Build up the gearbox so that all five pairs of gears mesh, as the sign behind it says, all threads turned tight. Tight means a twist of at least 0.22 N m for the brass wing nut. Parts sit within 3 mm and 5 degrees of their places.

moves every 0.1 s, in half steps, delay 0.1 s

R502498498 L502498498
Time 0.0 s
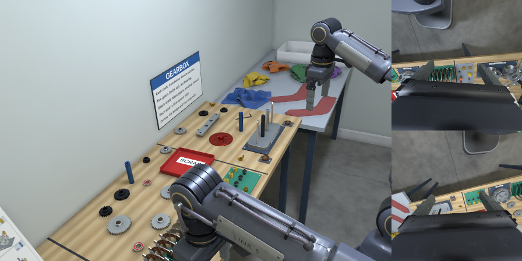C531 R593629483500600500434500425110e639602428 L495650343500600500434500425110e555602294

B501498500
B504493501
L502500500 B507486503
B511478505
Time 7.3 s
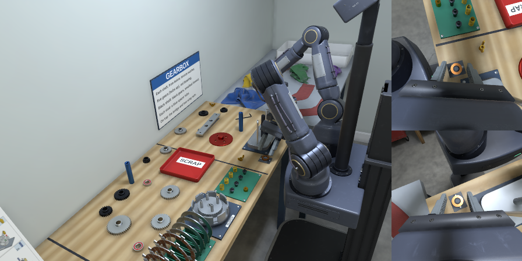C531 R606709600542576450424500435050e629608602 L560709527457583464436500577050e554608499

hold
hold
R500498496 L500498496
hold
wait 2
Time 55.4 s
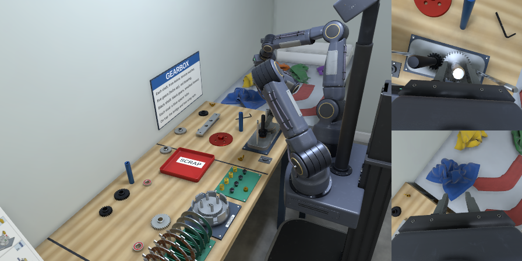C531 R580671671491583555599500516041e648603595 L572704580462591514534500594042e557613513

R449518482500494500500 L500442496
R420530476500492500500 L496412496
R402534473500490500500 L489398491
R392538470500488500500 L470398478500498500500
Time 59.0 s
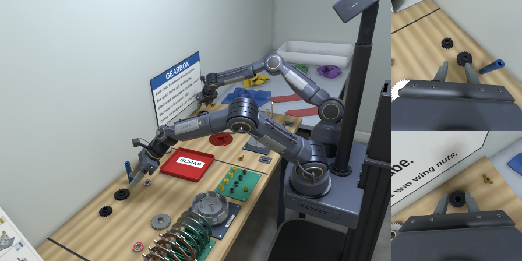C531 R494708648472583548587500550041e586639608 L421698480432571482474500597042e529624462

L406520439500490506500e440584499
L410522443500492506500
L420526448498492506500
L443528462498494506500
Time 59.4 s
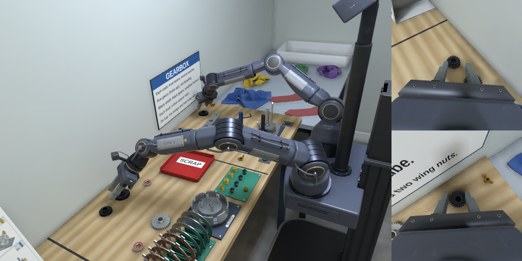C531 R494708648472583548587500550041e586639608 L402703467431569477468500595042e518640461

L465528479
L486516493
L498504500
hold
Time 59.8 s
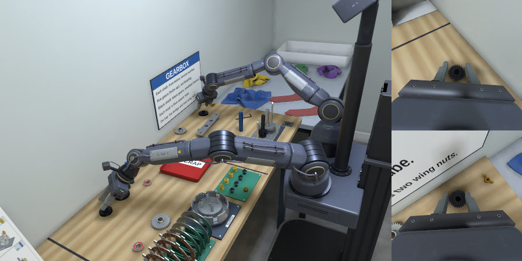C531 R494708648472583548587500550041e586639608 L395708462430567475466500594042e512652463

hold
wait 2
R504500502 L504498502
L506498506
hold
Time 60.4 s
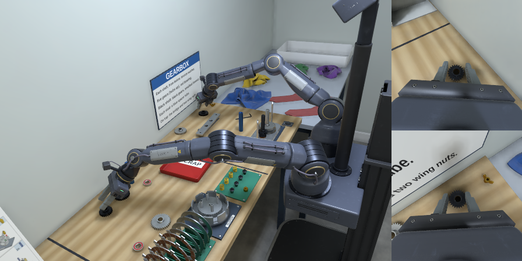C531 R494708648472583548587500550041e586639608 L395708463430567475466500594042e512652463

R504498502
hold
hold
R504518500 L504514498500498502500
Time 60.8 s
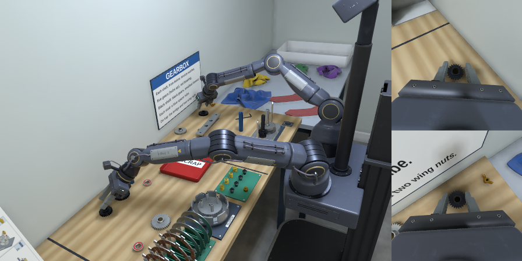C531 R494708649472583548587500550041e586639608 L395708463430567475466500594042e512652463

R504538500 L504532498
R504542500 L502538498
R502526500502500502500 L502524500
R502512500 L504510500
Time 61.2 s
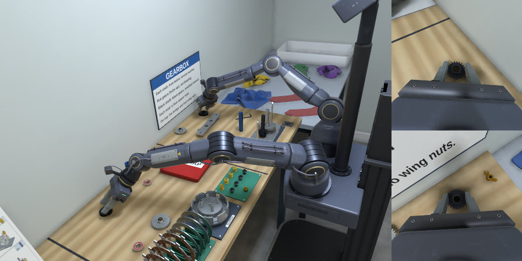C531 R495714649472583548587500550041e585640608 L395714463430567474465500594042e511653464

L504502500
hold
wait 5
R504498498500500500460 L504496500500500500460
L504496498500500500460
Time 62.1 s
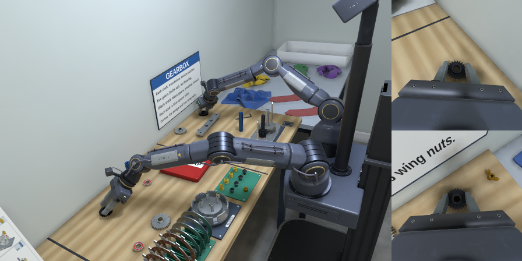C531 R494716649472583549587500550041e585641608 L395715463430567474465500594042e511654464

R502498500 L504496500500500500460
L502498500500500500465
hold
hold
